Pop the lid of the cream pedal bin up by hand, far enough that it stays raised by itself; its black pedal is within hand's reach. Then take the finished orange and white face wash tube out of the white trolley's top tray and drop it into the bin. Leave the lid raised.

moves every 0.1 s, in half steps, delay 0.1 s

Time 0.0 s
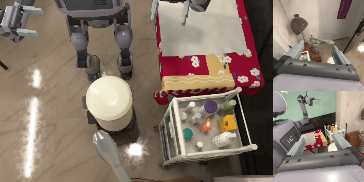C571 R404707394600507493493503400094e343771424 L527675372482529406405520524094e573721435

hold
R500504500 L500504500
R500514500e500514500 L500514500e500514500
R500528500e500528498 L500528500e500528498
R500540500e500540498 L500540500e500540498
R500550500e502548504 L500550500e502548504
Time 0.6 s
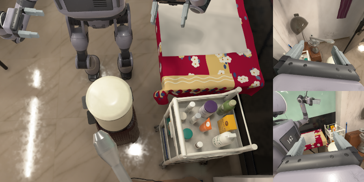C571 R404711394599507493492503400094e344774425 L527679372482529406405520524094e573724435

R500556500e504552510 L500556500e504552508
R500546500e502546504 L500548500e502546504
R500540500e500540500 L500540500e500540500
R500540500e498540500 L500540500e500540500
R500542500e500542500 L500542500e500542500
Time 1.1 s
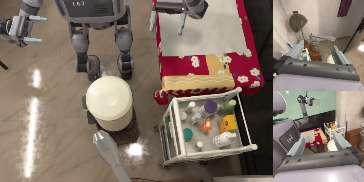C571 R404723394600507493492503400094e344786426 L527692372482529406405520524094e574736436

R500542500e500542500 L500542500e500542500
R500542500e500542500 L500540500e500542500
R500540500e498540498 L500538500e500540498
R500540500e498542498 L500540500e500542498
R500544500e500544500 L500546500e500544500
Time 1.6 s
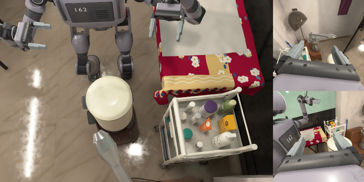C571 R404734394600507493492503400094e344797426 L527703372482529406405520524094e574747436

R500542500e500542500 L500544500e500542500
R500534500e498536494 L500534500e498536494
R500522500e496526490 L500520500e496526490
hold
hold
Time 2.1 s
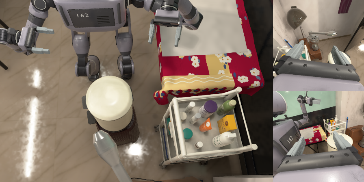C571 R404743394600507493493503400094e344807425 L527711372482529406405520524094e573757435

hold
hold
hold
R503520480502502508500 L500502500
R505540458506504518500
R506560436507506526500
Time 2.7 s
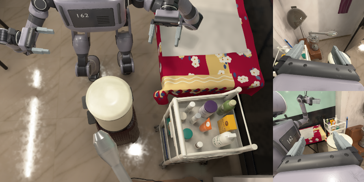C571 R404744393599509492492503400094e343807424 L527711372482529406405520524094e573757435

R506572426507510530460
R504578422507512532460
R500582420507512534460
R498582418507512534500e497480478
R496582420507512534460e503482476
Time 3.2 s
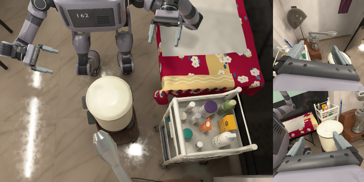C571 R406762374592535486483506402083e340802422 L527711372482529406405520524094e573757435

R496582420505514534460e505482474
R498584422505514536460e509482474
R502584424503512534460
R510582426503512530484
R518582434503512526500
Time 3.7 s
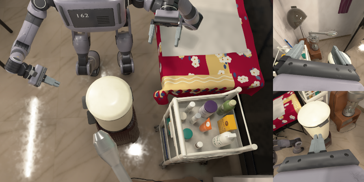C571 R405784353575563480471504404001e342797415 L527711372482529406405520524094e573757435

R526576443503510522500
R533564457502506516500
R537552469502504510500
R533538481500502506500
R528528489
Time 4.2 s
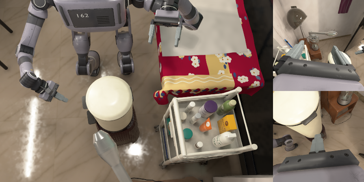C571 R412802340561576477464501407000e349797409 L527711372482529406405520524094e573757435

R516514496
R506504500500502500500
hold
R500500500
R502502500 L502500500502500500500
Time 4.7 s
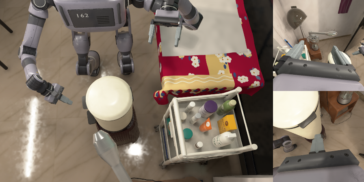C571 R416806338560576476463500407000e352798409 L527711372482529406405520524094e573757435

R514510500 L504504500510498498500
R528518501e522514499 L508508498518494498460
R540526499500502500500 L514512496528490497460
R546530497 L518516496534490497460e488456484
R546530497500502500500 L520516499536490495463e494450496
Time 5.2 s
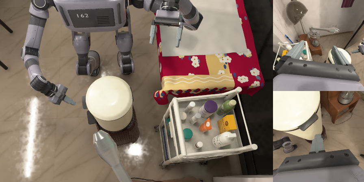C571 R421809338560577476463500407000e355800408 L529713371486541410404518523079e571753431

R542528499500502500500 L524518499536488495500e498448506
R536524501 L524518497538488497500e496452504
R530516501500502500500 L526518497538490497500e492454502
R516490498 L528518497536490497500e490458500
R506460498 L530520497536490495500e492456506
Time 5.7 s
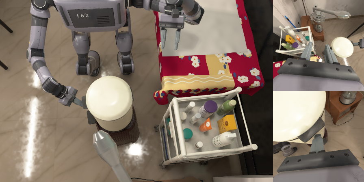C571 R431816338559577475461500408000e361803408 L535718370496569428403515519042e570740431

R502434500500500498500 L532520495538490497500e494450514
R506416500498500496500 L536522493538490497500e493446522
R512402502498498494500 L544526491536488499500e491450520
R522394503496498494500 L552532487536488499500e488458512
R536388505496498492500 L567542476532490501500e488468506
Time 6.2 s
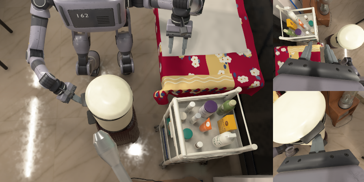C571 R433799338561575474461500408000e363797403 L544723369504589455402512514042e568728435

R546394507496498490500 L575552466524490503500e492482502
R558398510496500490500 L577564452510488504500e500506498
R568404512496500490500 L572572442496486504500
R578412514496498492500 L566576436486486502500
R584420514496498492500 L560576434482488500500
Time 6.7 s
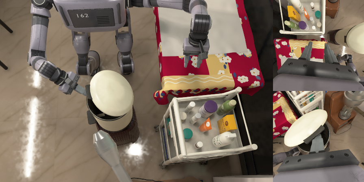C571 R446771341567569472462500408000e372785394 L562737359505595471400507506042e567725435

R590426516496498490500 L556578430478488499500
R596434517496498490500e570458488 L554580427474486501500
R600444519496500490500e572464494 L552578427472486501500
R604454519496500490500e570468500 L550576427470486501500
R600466519496500490500e564472504 L548576427468486499500
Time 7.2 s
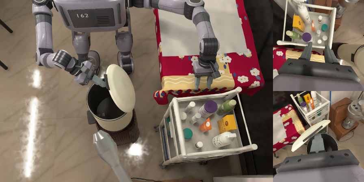C571 R469753345572563471463500407000e389773389 L576757341508588454400505493042e570736433

R592476517498498492500e558480510 L544572431468486499500
R578486516498498492500 L538564441472488499500
R564492514498500494500e530482505 L531552451476490501500
R550496509498500496500e514478500 L523540459480492499500
R536498507498500496500 L515530468486494500500
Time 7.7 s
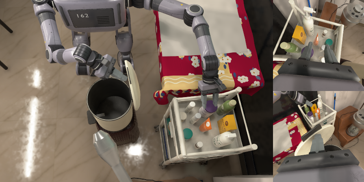C571 R492747350577557470464500407000e403767391 L587774324514575435402501481042e571745431

R518500502 L506516484492498500500
R506500502
hold
hold
R474506497500500502500 L502518484504492500500
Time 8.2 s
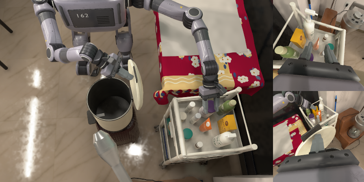C571 R497747351578555470464500407000e404765391 L589778320515570430402500478042e570747430

R444510498502500504500 L507536468508486502500
R416520500504500506500 L505552458508488502500
R406526505504500508540 L509556462504492500500
R400530511504500512540 L511556468
R396534513506500512540 L509550472500498500500
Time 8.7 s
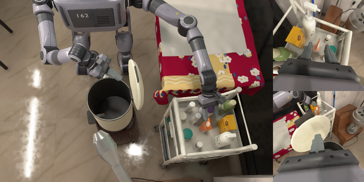C571 R482750351575559471464500407000e393770389 L591788313520573435404500471042e563750419

R398538515506500514540e432534506 L507542480
R395540517506500514540e434534510 L504536486
R397540519506498514540e432528512 L504526490
R397540519506500514515e430526516 L504518494500500500497
R397540519506500516500e427518518 L502510496
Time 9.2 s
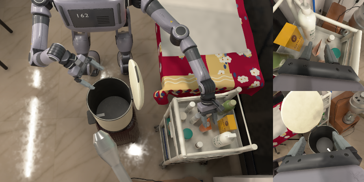C571 R455760355568568473464500407093e375778391 L592799308520574435405500470042e554756411

R399540521506500516500e413504522
R401538519508500514500e411502528
R407536519506500514500e413496532 L500500500500500498497
R421532518506500512500e423492532
R434528514506500510500 L500500502500500500497
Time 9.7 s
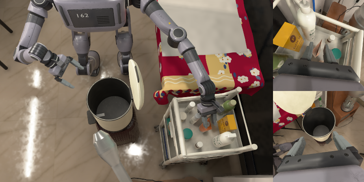C571 R429770360559577476463500407094e353781398 L592800307520574435405500470036e552756409

R448520511504500508500
R462516509502500506500 L500500500500500500497
R480508505502500504500
L500500500500500500497
R500500500
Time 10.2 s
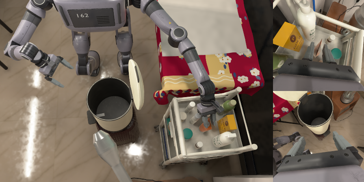C571 R416775363554581478463500407094e342781403 L592800308520574435405500470030e552756409

L500500500500500500497
hold
L500500500500500500497
hold
L500500500500500500497
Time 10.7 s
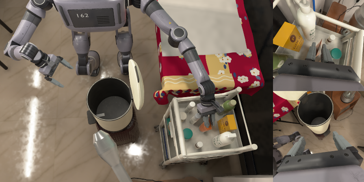C571 R416775363554582479463500407094e343781403 L592800308520574435405500470021e552756409

hold
L500500500500500500497
hold
L500494500500500500497
L500478500
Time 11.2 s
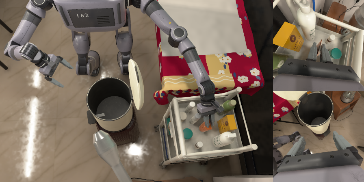C571 R416775363554582479463500407094e343781403 L592800308520574435405500470016e552756409

L500458500500500500497
L500438504500500500497
L498424506
L496410510498500500497
L494398514
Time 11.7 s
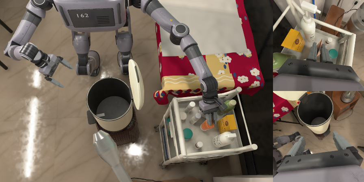C571 R416775363554582479463500407094e343781403 L592788308520574436405500470016e554750411

L495392522500500500500
L491394530504502498500
L491398542508506492500
L484410556512508488500
L470430569516512492500
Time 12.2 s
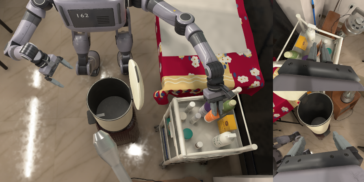C571 R416775362554582479463500407094e343781403 L591761315521575437404504472016e558738417

L450446575518514498497
L432456576518512508500
L418462572516512514500
L412464570514512518500
L410464570513510520500
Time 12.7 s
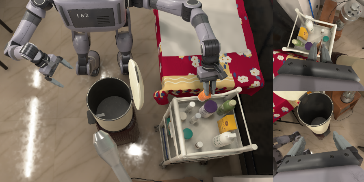C571 R416775363554582479463500407094e343781403 L577746334515583446402506483016e566731430

L408464570513510522500
L406464567513510524497
L406464569513510524500
L406464567513510524500
L404464567513510524500e500486514
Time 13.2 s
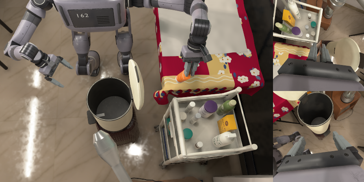C571 R416775363554582479463500407094e343781403 L554737353495589455401489491016e569729436

L404466565513508524497e498482512
L400466565511508524500
L398470561511508524500
L396474557511508522497
L393480551511508520500
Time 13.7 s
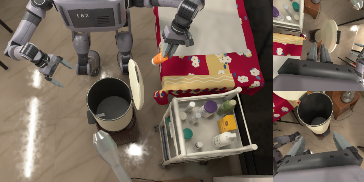C571 R416775363554582479463500407094e343781403 L530728370474590466405471495016e569726439

L389488545510506516500
L387498535508506514497
L385512519e477480477
L390526501502500502500
L400542481498498494497
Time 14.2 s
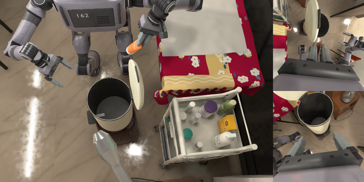C571 R416775363554582479463500407094e343781403 L502727380462588473408460497016e565722435

L413556464494496488500
L429566448490494482500
L442572438489494478500
L450576435489492478497
L456580433489492478500
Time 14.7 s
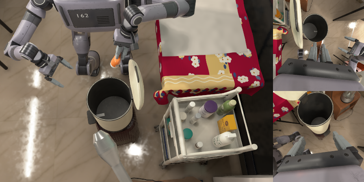C571 R416775363554582479463500407094e343781403 L481742371475591467404472496016e553718423

L458582435489492478500e439496454
L462584439491492478500
L464588443491494480500
L469592449490494482500
L475594457492494486500
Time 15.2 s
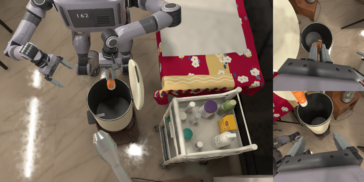C571 R416775363554582479463500407094e343781403 L470764355495590458401491491015e537718411

L481586467494496490497
L487578478496498492500
L492566486496498494500
L496552494
L500534498
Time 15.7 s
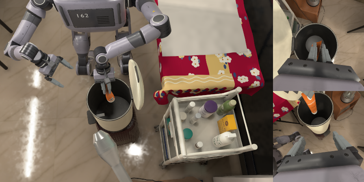C571 R416775363554582479463500407094e343781403 L465785347505588453401500488015e527726402

L500516500
hold
hold
L500500500500500500528
hold
hold
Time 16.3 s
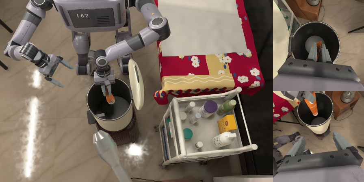C571 R416775363554582479463500407094e343781403 L465790347505588453401500488015e527728401

hold
hold
hold
L500492502500500500540
L498470510500500500540e500476510
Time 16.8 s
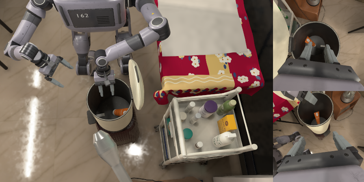C571 R416775363554582479463500407094e343781403 L465790347506588453401500488043e527728401

L497444524500500500521
L495426538
L493424550
L492428556502500500500
L492438560
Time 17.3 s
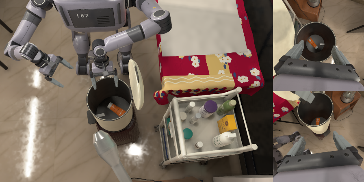C571 R416775363554582479463500407094e343781403 L464776354506588453401500488094e528719406

L492450556
L493462548
L495474538
L497484528500502500500
hold
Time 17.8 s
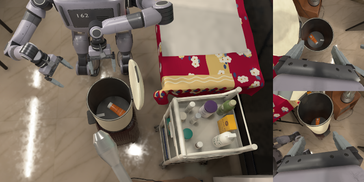C571 R416775363554582479463500407094e343781403 L462763367506588453401500488094e530712411

L500498504
hold
hold
hold
hold
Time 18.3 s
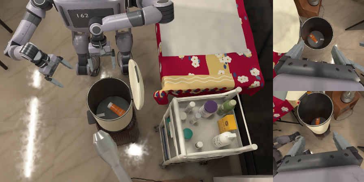C571 R416775363554582479463500407094e343781403 L462762369505588453401500489094e530711412

hold
hold
hold
hold
hold
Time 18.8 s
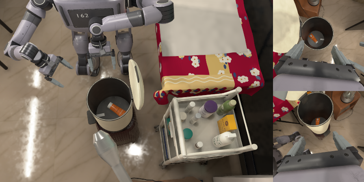C571 R416775363554582479463500407094e343781403 L462762369505588453401500489094e530711412

done
